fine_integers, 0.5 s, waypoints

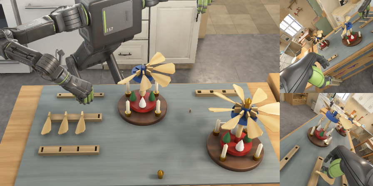R 418 -346 108, -6 5 -100, 61 79 0, 5, tips 15 33 124, 16 61 125, 7 43 74, -10 40 66, -21 39 59. L 359 267 310, 0 0 -100, -87 49 0, 32, tips 15 -23 124, 24 -71 125, 6 -70 126, -10 -40 66, -21 -39 60. Base. Camera 1348 -704 1008, -63 42 -66, 55 83 0
41796,-34619,10822,-9942,-29007,-411,493,1539,3251,12434,1557,6149,12530,659,4339,7406,-1007,3985,6587,-2121,3869,5940,35920,26733,31029,15810,-27146,77,3250,1510,-2295,12431,2363,-7050,12519,625,-7040,12580,-987,-3993,6609,-2111,-3927,5972,0,0,0

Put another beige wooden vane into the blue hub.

41342,-36362,5544,-8403,-29357,-309,450,1545,3262,12434,1491,6110,12534,653,4367,7346,-1040,3977,6527,-2093,3870,5939,35944,26748,31015,15810,-27148,80,3256,1526,-2302,12432,2412,-7101,12520,581,-7120,12581,-993,-3984,6604,-2169,-3940,5925,12,12,-2
